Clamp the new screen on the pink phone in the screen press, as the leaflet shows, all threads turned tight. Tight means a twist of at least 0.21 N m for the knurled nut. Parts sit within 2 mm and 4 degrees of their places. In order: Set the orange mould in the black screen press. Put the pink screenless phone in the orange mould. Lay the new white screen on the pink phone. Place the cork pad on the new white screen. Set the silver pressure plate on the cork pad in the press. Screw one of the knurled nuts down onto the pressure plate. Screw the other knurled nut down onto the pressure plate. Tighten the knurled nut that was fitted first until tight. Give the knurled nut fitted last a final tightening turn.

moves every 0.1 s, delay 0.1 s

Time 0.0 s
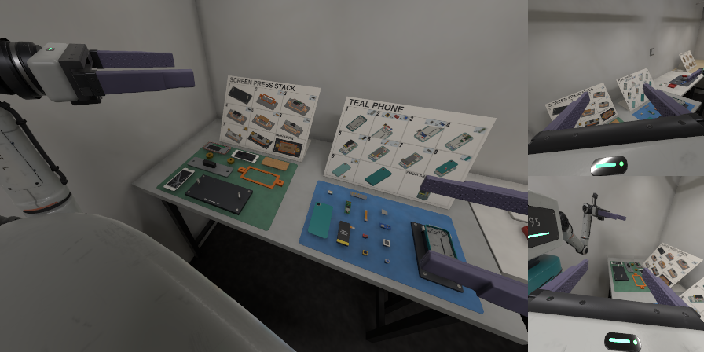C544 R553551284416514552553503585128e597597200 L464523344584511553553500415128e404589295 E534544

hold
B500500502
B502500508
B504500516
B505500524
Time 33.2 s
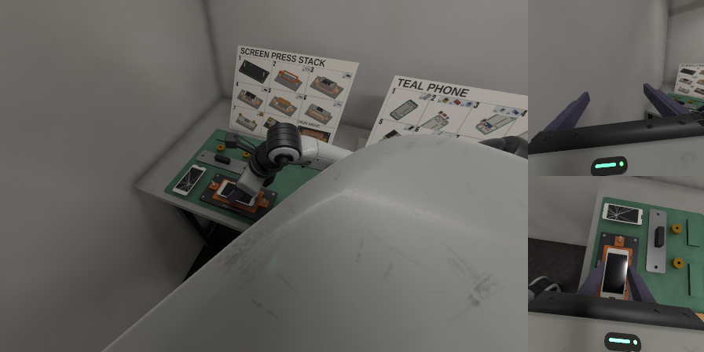C554 R481618324454587518537500593054e582588312 L382519221469511595595500531128e414586151 E458552

hold
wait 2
R500501500
R500502500
R500503500
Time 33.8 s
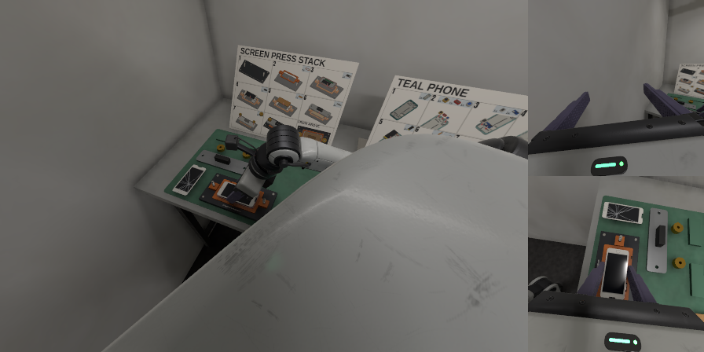C554 R481619324454587518537500593054e582588312 L382519221469511595595500531128e414586151 E458552

R500503500
hold
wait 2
R500500500500500500510
R500500500500500500508
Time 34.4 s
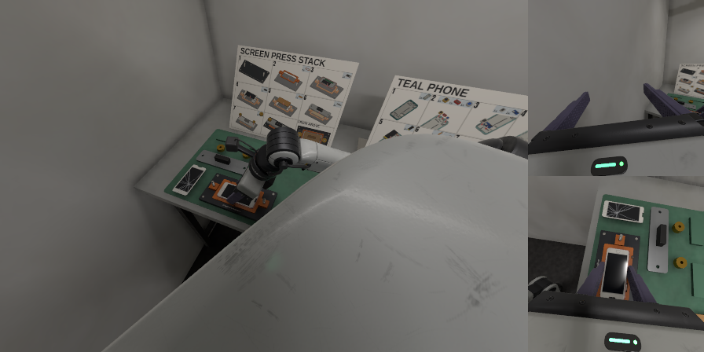C554 R481619324454587518537500593054e582588311 L382519221469511595595500531128e414586151 E458552

hold
hold
hold
hold
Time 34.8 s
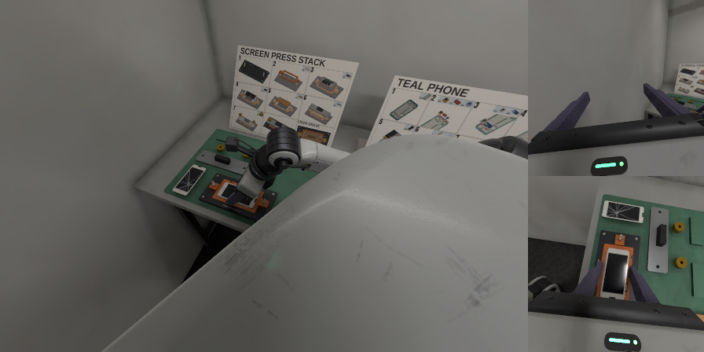C554 R481619324454587518537500593062e582588311 L382519221469511595595500531128e414586151 E458552

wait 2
R500488500
R503477502500500500510
R513476510
R525481520499500499500
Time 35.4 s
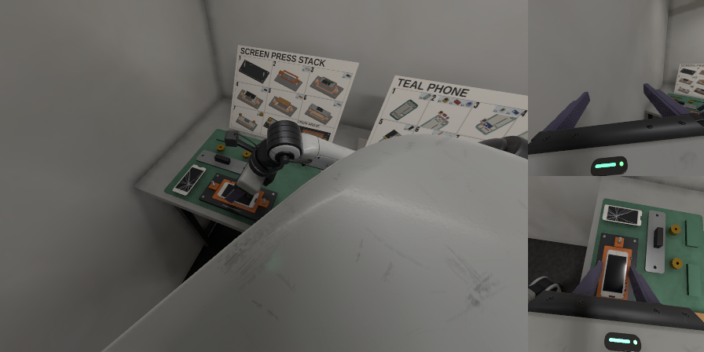C554 R482613324454587518537500593062e583585314 L382519221469511595595500531128e414586151 E458552

R534490528e536474498
R538499532500501499500e542473490
R540503533500501499500e540475485
R541503533e532482480
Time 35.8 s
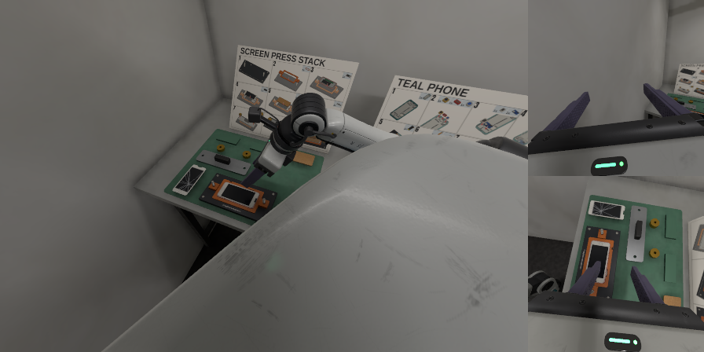C554 R495610335455588518538500593072e596576313 L382519221469511595595500531128e414586151 E458552

R541503534500500499500e524492478
R541504534
R540504534500501499500
R540504533500501498500
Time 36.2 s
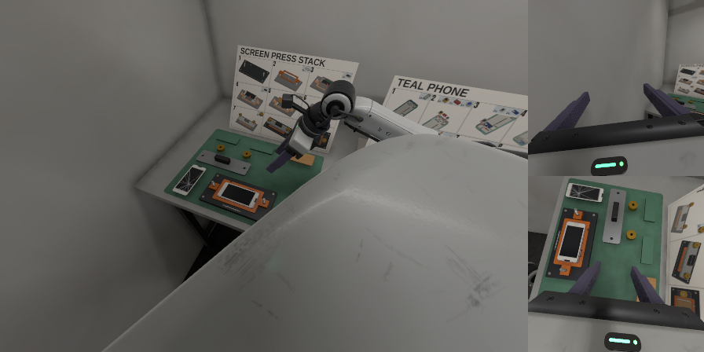C552 R516612352456588517537501593072e609572306 L384520223470511595595500531128e416587154 E458552

R539507531500501498500
R534511528
R522514519
R510516509
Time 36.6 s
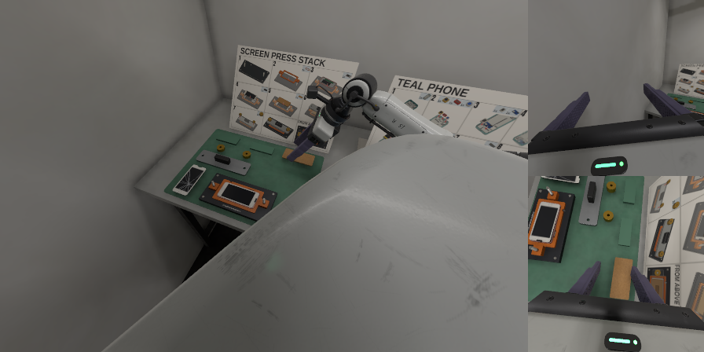C554 R530614363457589517538501593072e609572299 L382519221469511595595500531128e414586151 E458552

R504511503
hold
hold
hold
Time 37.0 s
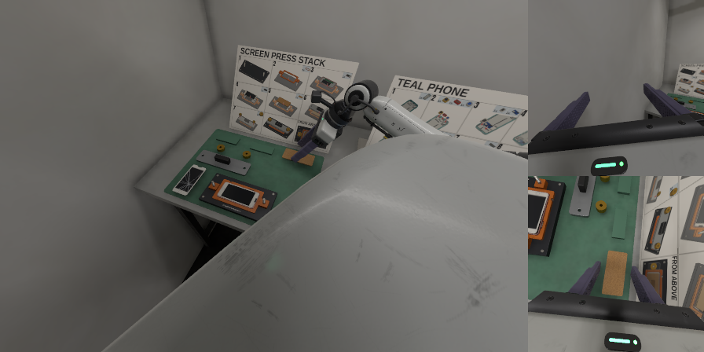C554 R533618365457589517538500592072e609573298 L382519221469511595595500531128e414586151 E458552

R500505500500501499492
R500509500
R500510500
R500509500
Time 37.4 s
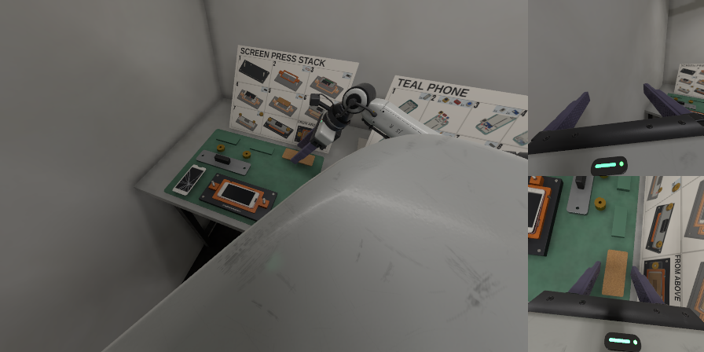C554 R533621365458589518539500592072e609573297 L382519221469511595595500531128e414586151 E458552

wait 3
R500500500
hold
hold
R500500500500500500496
hold
hold
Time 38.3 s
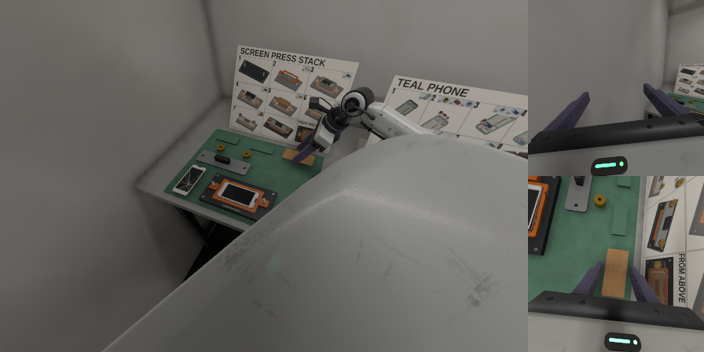C554 R533623365458589518539500592064e609574297 L382519221469511595595500531128e414586151 E458552

hold
R500500500500500500496
hold
R500500500500500500496
